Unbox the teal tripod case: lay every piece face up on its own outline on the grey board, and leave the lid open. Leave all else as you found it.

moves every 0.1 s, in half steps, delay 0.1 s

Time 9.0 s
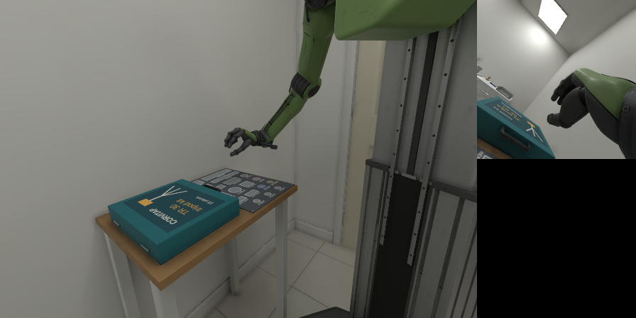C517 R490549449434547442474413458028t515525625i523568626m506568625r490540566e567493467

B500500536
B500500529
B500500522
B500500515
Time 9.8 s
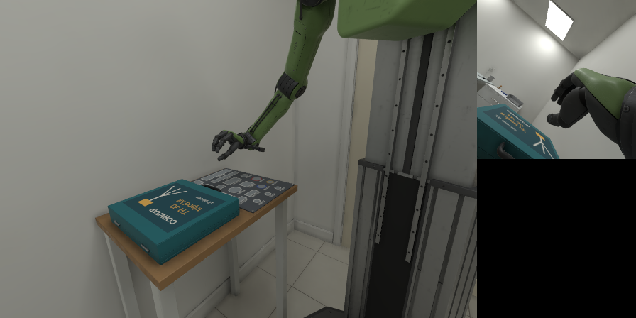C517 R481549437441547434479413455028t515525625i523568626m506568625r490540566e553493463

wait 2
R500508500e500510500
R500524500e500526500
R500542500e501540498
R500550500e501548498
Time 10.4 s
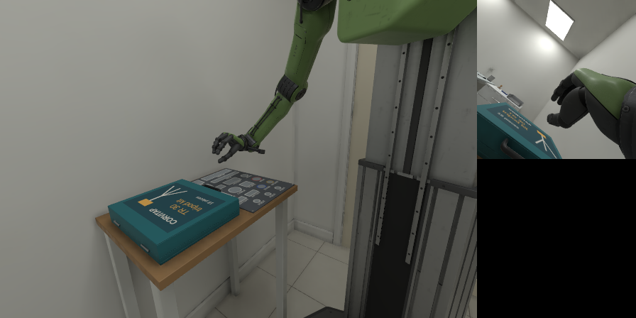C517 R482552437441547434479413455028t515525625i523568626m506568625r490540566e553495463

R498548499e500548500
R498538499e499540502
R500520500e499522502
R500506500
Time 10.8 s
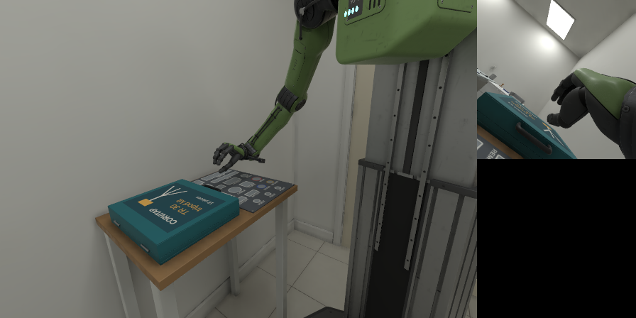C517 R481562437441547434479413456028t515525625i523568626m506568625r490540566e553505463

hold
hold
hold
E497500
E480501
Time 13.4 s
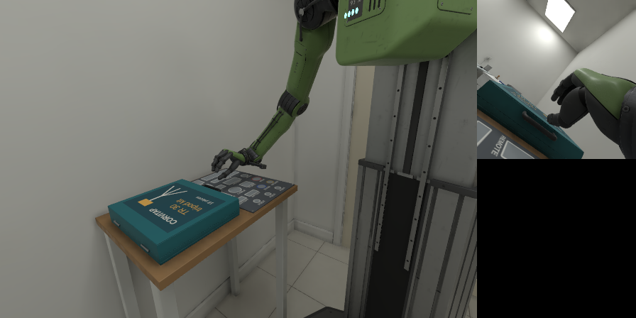C517 R480569436436550442473414456028t515525625i523568626m506568625r490540566e554509460

R476556483505524494500
R476542483505518496500
R479526483503512498500
R487512490
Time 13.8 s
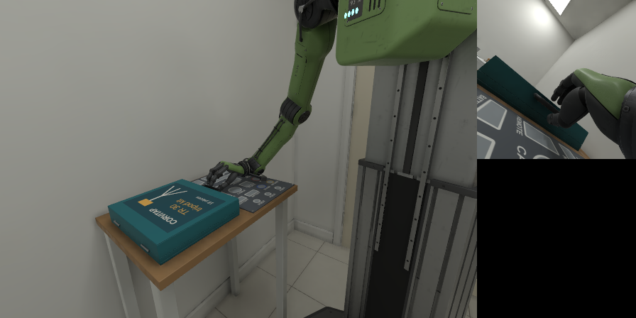C517 R474579432430554454464417458028t515525625i523568626m506568625r490540566e554516452

hold
hold
Rt500505500i501500500m500496500
Rt500506500m500495500
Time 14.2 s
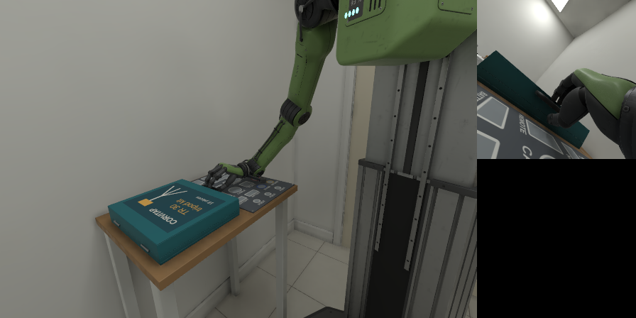C517 R474580432429554455463417459027t515525625i523567625m506568625r490540566e554517451

Rt500506500m500495500
R498500497t500505500m500495500
Rt500505500m500495500
Rt500505500m500495500
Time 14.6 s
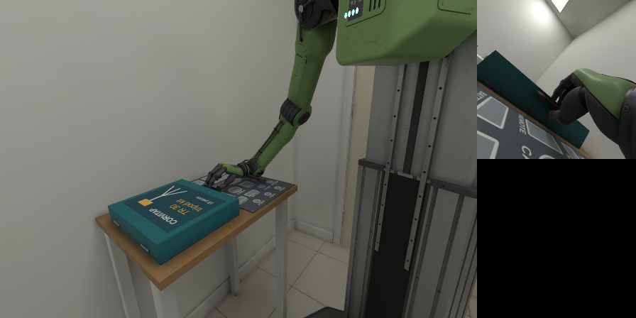C517 R474580432429554455463417459016t515533625i524567625m506561626r490540566e553517451

Rt500505500m500495500
Rt499500500m500495500
Rt500499499m500494499
Rt500506498i500498499m500498498
Rt501515496i499495499m500495497r500500498
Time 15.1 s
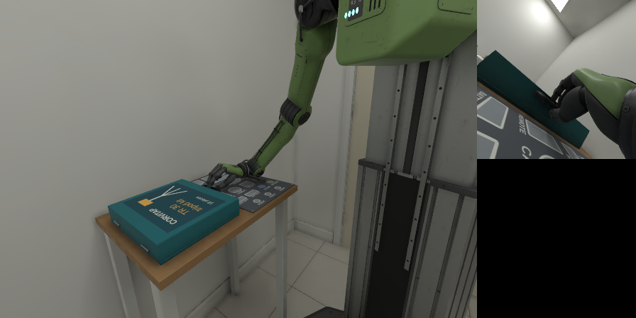C517 R474580432429554455463417459012t515534625i524567625m506556626r490540566e553517451

Rt502522492i499491498m499492495r500500497
R500500500t502518494r500500497
Rt501514495i500498499r500500497
Rt501515495i500499500m500491496r500500497
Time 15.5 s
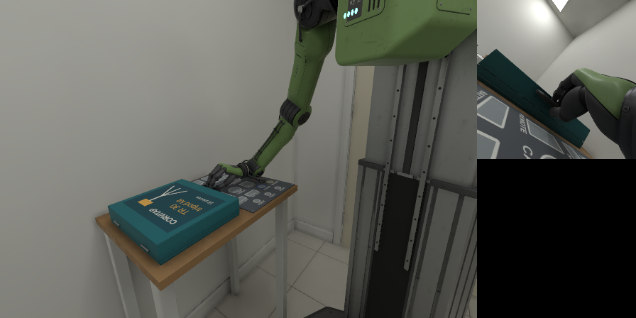C517 R473581432429555455462417459003t515539624i523559623m506556625r490540563e554517450

Rt502518493i500499500m500490495r500500497
Rr500500497
R499496498t502520492i500498499m499489495r500501497
R499480498494494499500
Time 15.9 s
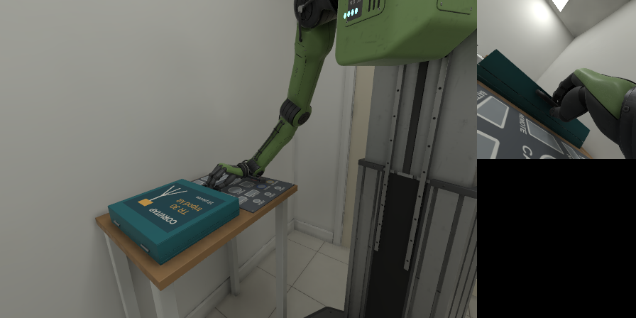C517 R473580432429555455462417459003t515539624i523557623m506555625r490540559e554517451

R496460498489488499500r500501498
R491442495486482498500t502515494i499498500m500487493r500501498
R488428494483476498500t501509496m500487493
R484420489482474496500r500501499
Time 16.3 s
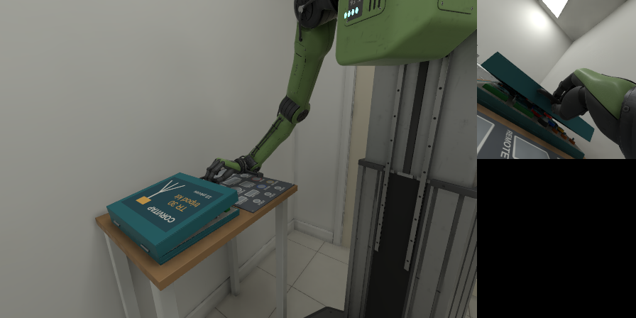C517 R472573430434552446465415461000t516547621i523557623m506554625r490542556e553514454

R482418486484472495500t500511496i500497499
R478418482485474494500
R474418477488474494500t500512495
R471422472489478496500t500513494i499495498m498492496
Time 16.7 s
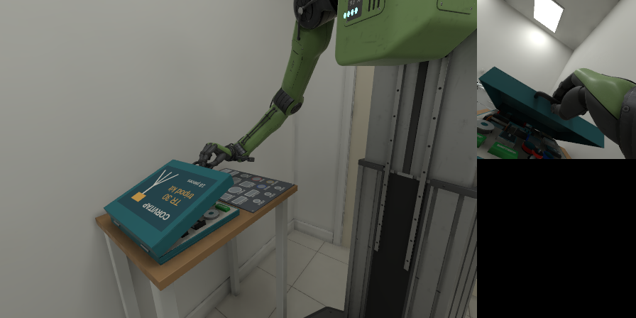C517 R468556426447547429469412465000t516546622i523557623m508552624r490543556e549506462

R470424468488480497500t500513495
R467428465487484500500m498492496
R463430463490488503500
R461434457491492505500m499492496
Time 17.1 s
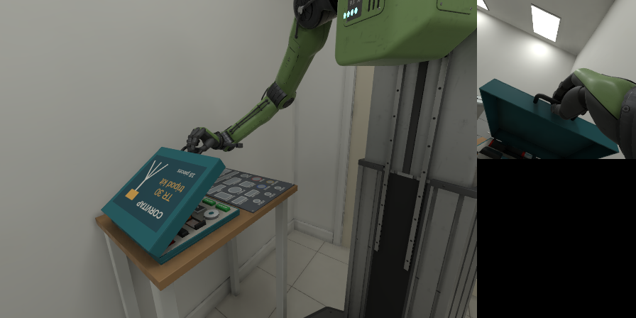C517 R462540419459542419472410468000t516546623i523558624m507551624r490543556e543501466

R459436454494496505500m499492496
R456440450495500504500t500514494i499494498
R455444449498504504500
R454450444501510504500m499492496
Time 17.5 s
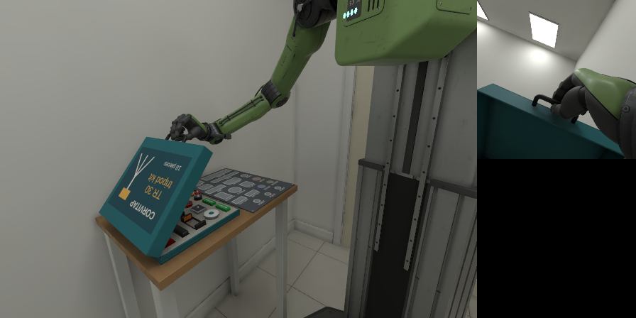C517 R453527409461537416475408471000t516545623i522558624m506550624r490543556e538500465

R452452441503516508500
R449458438505524509500i500494498
R450458435506528511500
R452464438506532511500t500516494
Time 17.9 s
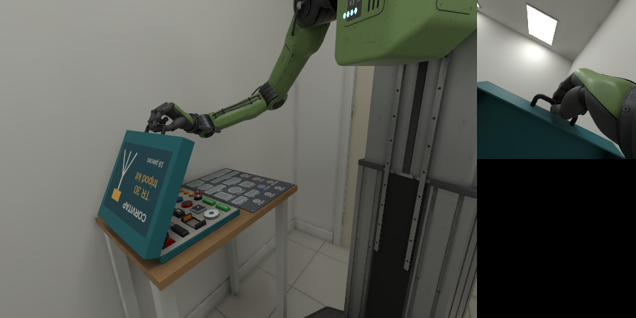C517 R442518397451537421476407472000t516544623i522556624m506550625r490543556e535502463

R456470440505534514500t500517493
R459476444507536512500m499492495
R460480445509538511500t500518492
R460482445510538510500i499498499
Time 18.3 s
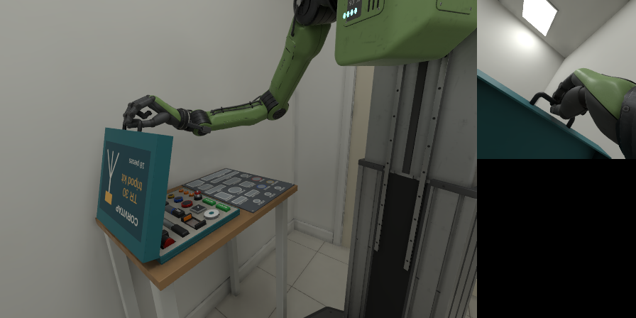C517 R431513385431536437476407473000t516543624i523554623m506550625r490543556e534512453

R460484445512536509500
R460486445516534505500
R459490444518532501500
R460492445520528497500t502519492
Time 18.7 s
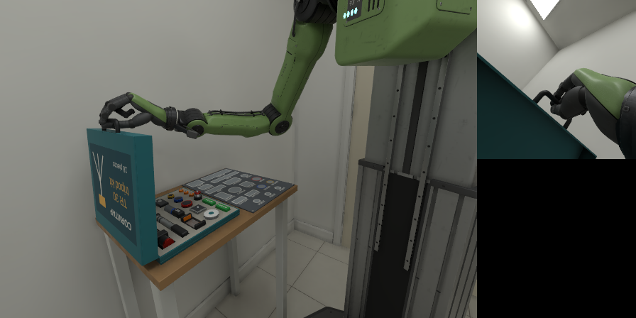C517 R422512375416537461473408471000t515544623i522554623m505549624r490543556e533523435

R461494447521522494500
R466496453521516494500
R474498460518512494500
R487496477
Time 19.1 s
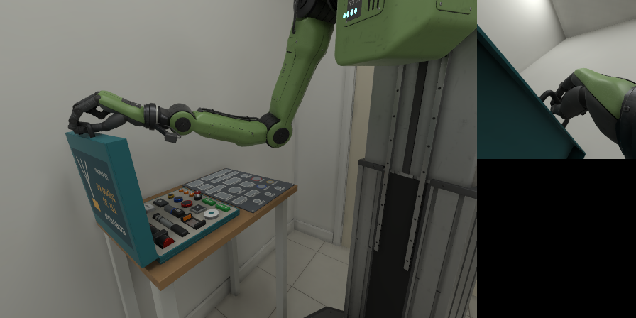C517 R413513365412544481465414463000t516544623i522554623m505549624r490543556e528528415

R498492491504502499500
R504492499
hold
R502498499
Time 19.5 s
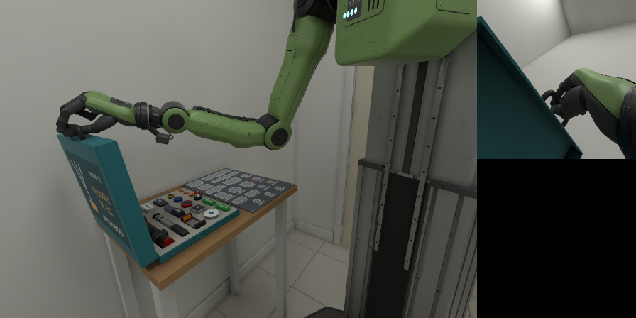C517 R411513363413546486462417460000t516544623i522555623m505549624r490543556e526528410

R502498499t501510495i501501500m501498497r500499502
Rt500495500i501507502m501509500r500499505
Rt499484501i501511502m501516501r500496507
Rt499484501m500517502r500497507
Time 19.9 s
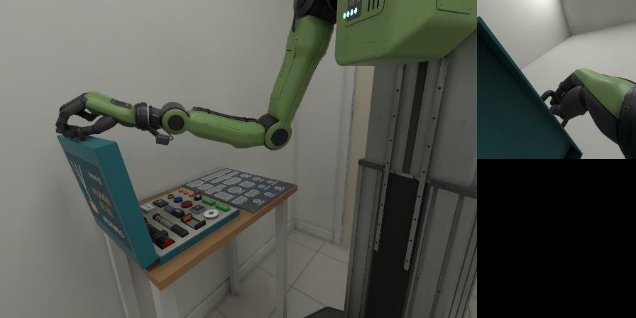C517 R410514362413546485463416460000t516542623i523557624m506551624r490542558e526528410

Rt499487500m500510501r500500506
Rt499495500m500503500
Rt500498500
R502506503500500497500t500497501
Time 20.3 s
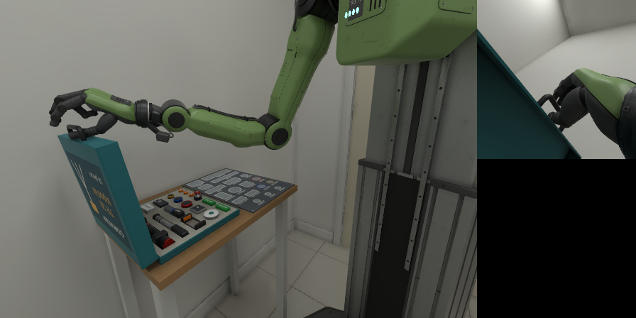C517 R411512362412546485463416460023t515528624i523566625m506567625r490540566e526528410

R518498506
R535490509500498497500
R545480508
R546476507500496500500t500499500
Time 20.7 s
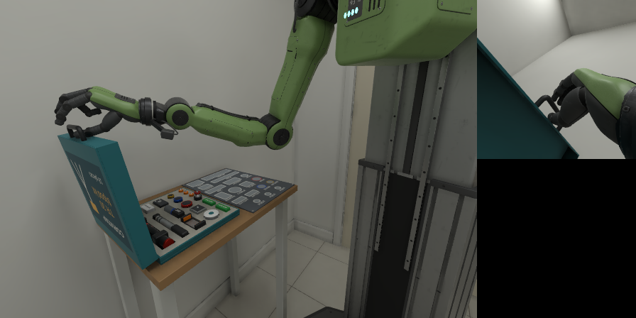C517 R414511363413547485462417459025t515527625i523566625m506567625r490541566e528528412

R531484504t500501500
hold
R500500500
R499500498
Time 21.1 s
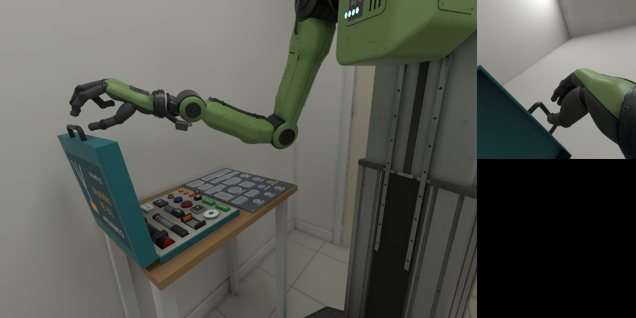C517 R421508364413547484463417459025t515527625i523566625m506567625r490541566e532529416

Rt500499500i500501500m500501500
R505500506502500499500
R509500511500500497500
R507500509
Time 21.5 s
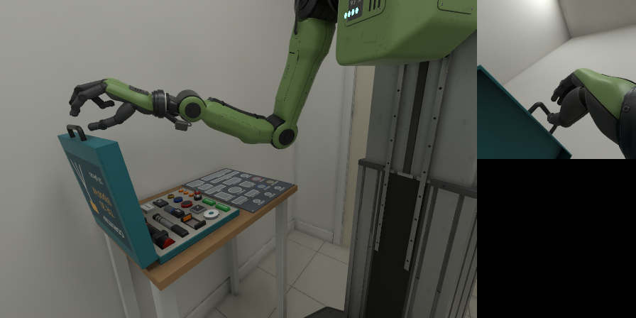C517 R421508365414548484462417458026t515526625i523567625m506567625r490541566e532529416

hold
hold
hold
hold
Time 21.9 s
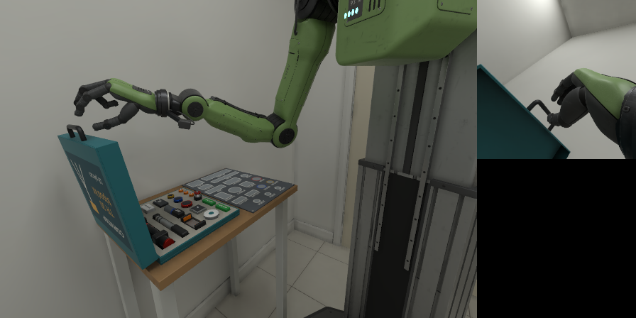C517 R422508366414548484461418459026t515526625i523567625m506568625r490541566e532529418

R500498500
R500490500e498492501
R500476500e498476501
R500462500e498462501
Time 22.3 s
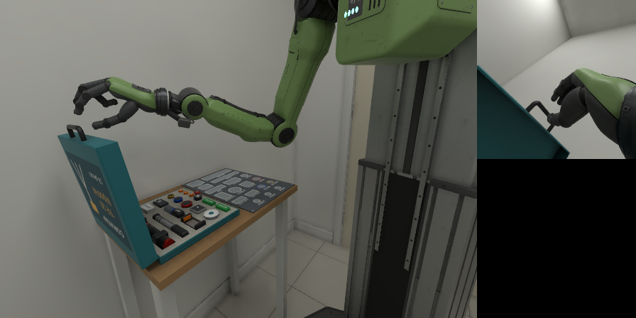C517 R422506366414548484461418459026t515526625i523567625m506568625r490541566e532528418

R500450500e497456500
R500446500e496456501
R500454500e497458500
R500462500e500460500
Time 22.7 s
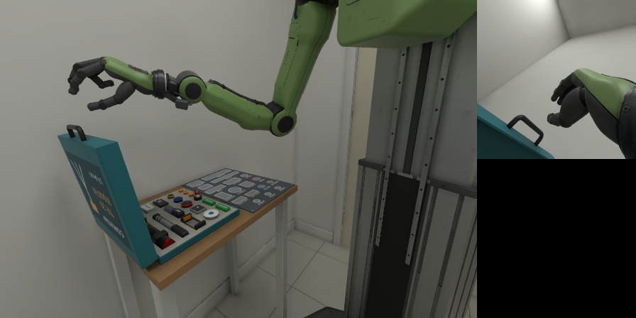C517 R422496366414548484462417459026t515526625i523567625m506568625r490541566e532520419

R500462500e502460499
R502460499e502458499
R502458499e502458499
R500462500e502458499
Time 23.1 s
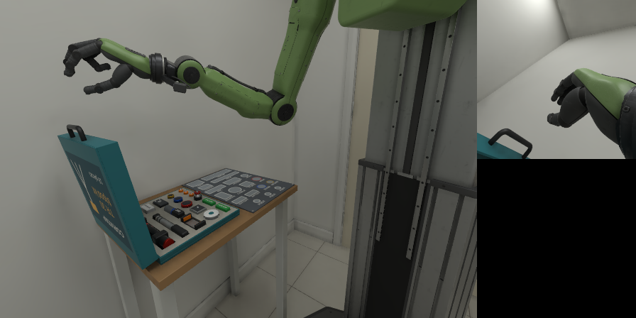C517 R422488366414548484461418459026t515526625i523567625m506568625r490541566e532511419

R500472500e504460499
R500488500
hold
hold
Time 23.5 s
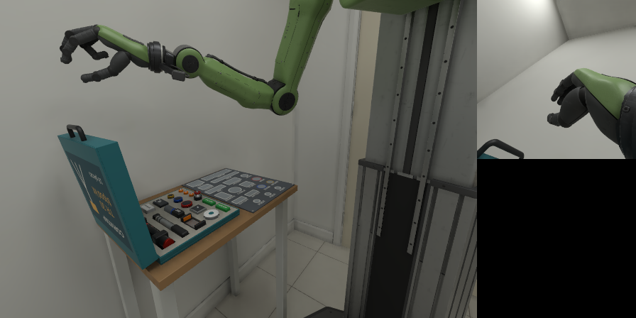C517 R422483366414549484461418458026t515526625i523567625m506568625r490541566e532503419

R500498500500500500500
hold
R500498500 B500500501
B500500506
B500500515
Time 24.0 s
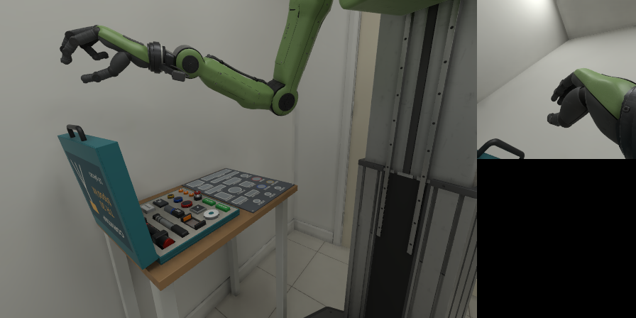C517 R422483366414549483461418458026t515526625i523567625m506568625r490541566e532504419

B500500526
R499500496 B500500536
B500500546
B500500554
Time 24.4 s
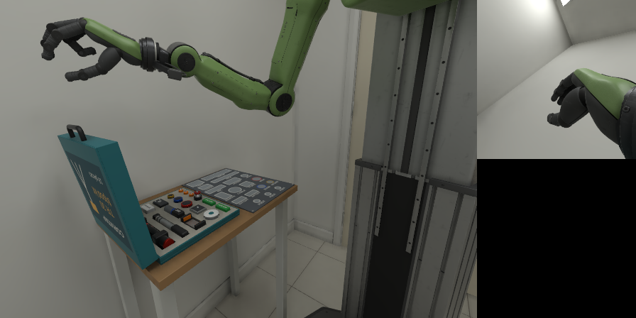C517 R423483352416549476465418456026t515526625i523567625m506568625r490541566e529504415

R501498497 B500500562
B500500569
B500500575
R501500497 B500500578
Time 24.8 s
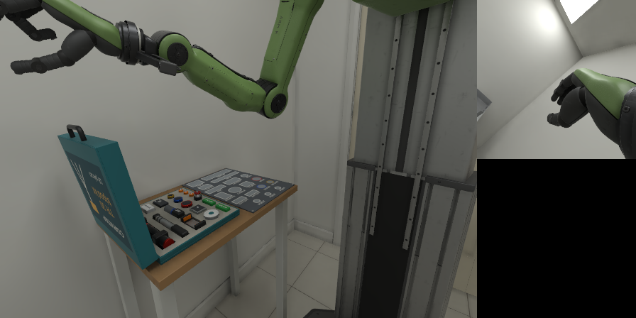C517 R428483321422549461474418450026t515526625i523567625m506568625r490541566e522504403

B500500580
B500500582
B500500583
B500500581
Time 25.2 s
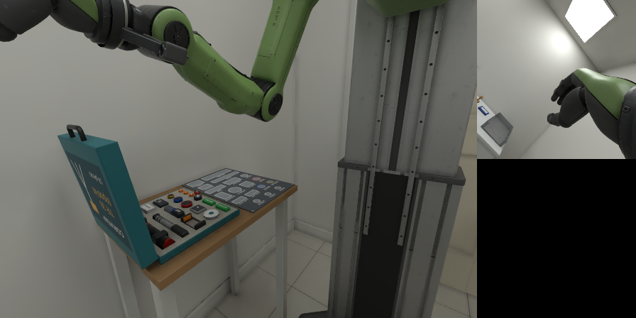C517 R444483285433549444487418445026t515526625i523567625m506568625r490541566e515504387

B500500577
B500500573
B500500567
B500500560
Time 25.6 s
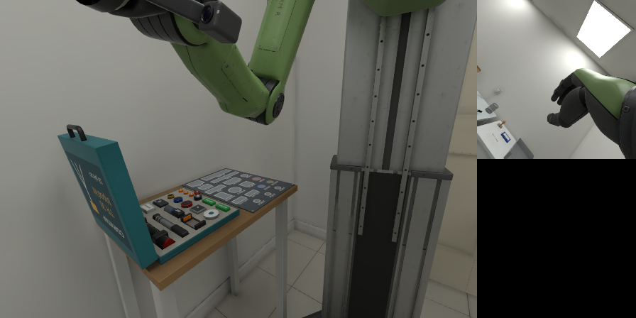C517 R466483255447549430499418443026t515526625i523567625m506568625r490541566e513504370

B500500552
B500500543
R499500504 B500500533
R497500504 B500500523
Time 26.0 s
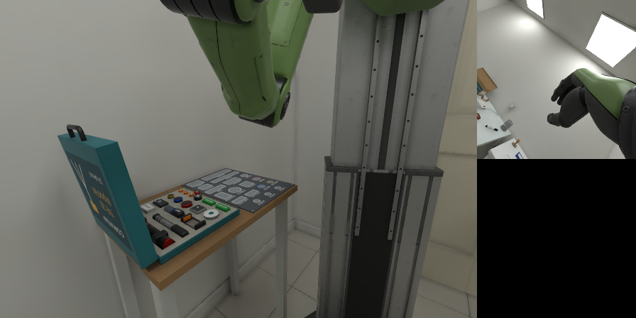C517 R484483238458549423507418444026t515526625i523567625m506568625r490541566e513504358

B500500512
R498498501
hold
hold
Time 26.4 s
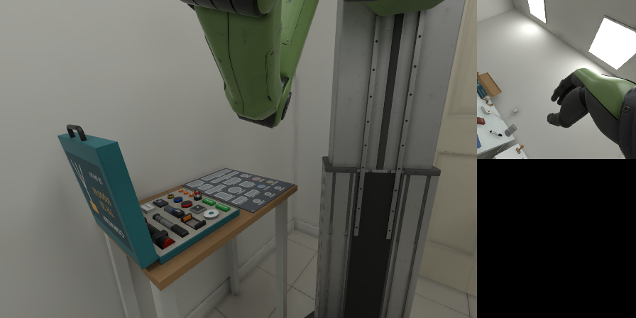C517 R487483235460549422509418444026t515526625i523567625m506568625r490541566e513504355

hold
hold
R497516514505500497500
R493534529510500492500
R488554546513500489500
